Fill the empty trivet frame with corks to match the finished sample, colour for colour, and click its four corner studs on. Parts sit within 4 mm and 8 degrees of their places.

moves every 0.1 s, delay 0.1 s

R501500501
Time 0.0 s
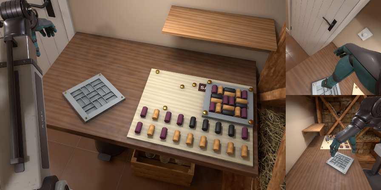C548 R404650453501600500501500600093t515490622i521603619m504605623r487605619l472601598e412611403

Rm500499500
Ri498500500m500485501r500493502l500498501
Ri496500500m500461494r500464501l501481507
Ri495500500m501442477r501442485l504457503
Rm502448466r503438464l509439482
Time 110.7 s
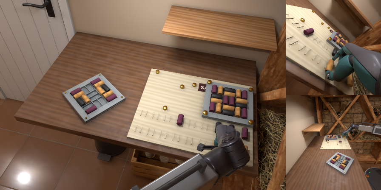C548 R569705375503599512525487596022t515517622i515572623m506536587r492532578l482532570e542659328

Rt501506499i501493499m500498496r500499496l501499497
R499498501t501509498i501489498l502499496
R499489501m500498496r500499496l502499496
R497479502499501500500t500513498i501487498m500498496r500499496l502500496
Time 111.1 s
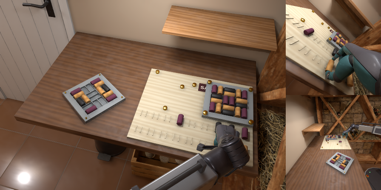C548 R568704375503599512525488596022t515516622i515570623m506535583r492531575l483531567e542659328

R487474506499503500500m500498496r500499496l501499496
R474475511499505500500m500499496r500499496l501499496
R461483516499506501500m500499496r500499496l501499496
R452491520499507501500t501513498m500499496r500499496
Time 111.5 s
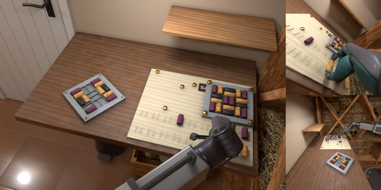C548 R561694378504599511530489595021t515516622i515570623m506533579r492530571l484530562e536650330

R449498521499507501500m500499496r500499496
R449500521499507501500m500499496r500499496l500501499
R450500521499506501500
R449500520498506501500m500500497r500500496l500501499
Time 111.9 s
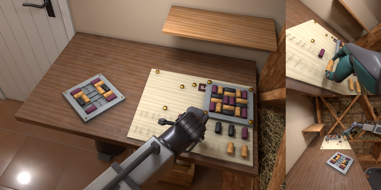C548 R539693386503600509541490591020t515516622i515570623m507532574r492528567l484530559e514648337

R449500521498506501500
R450500521499506501500
R449500521499507501500m500501498r499500497l500500499
R449500520499507501500
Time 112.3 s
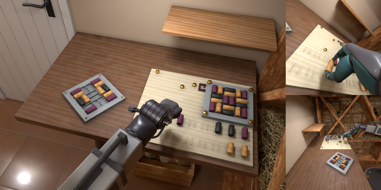C548 R518693394503600507549493587020t515516622i515570623m507532572r492528565l483531557e493648345

R449501521499506501500
R450501520499506502500
R450501520499506502500
R450500521498507501500
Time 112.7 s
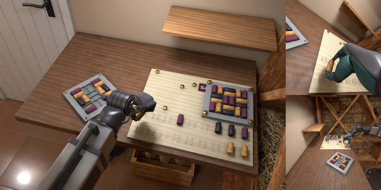C548 R496693403502600505558495581021t515516622i515570623m507533570r492528564l483531556e473647352

R450500521498507501500
R449501521499506501500
R449501520499506501500
R450501520499506501500
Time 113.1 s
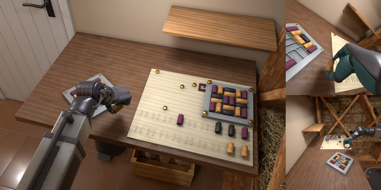C548 R474693411502600503566496575021t515516622i515570623m507533570r492528564l483531556e454647361

R449501521499507502500
R451503520498507502500
R456506518498506501500
R464508515499506501500
